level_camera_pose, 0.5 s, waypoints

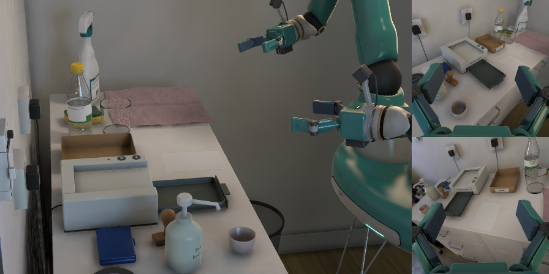R 139 546 1697, -79 16 -59, -54 27 80, 96. L 204 507 1172, -85 15 51, 51 2 86, 96. Camera 804, 2 43 90, 100 -4 0
R535636674421516441446527580096 L551627543415515551551502586096

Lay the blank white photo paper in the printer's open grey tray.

R517649660420540455459520589091
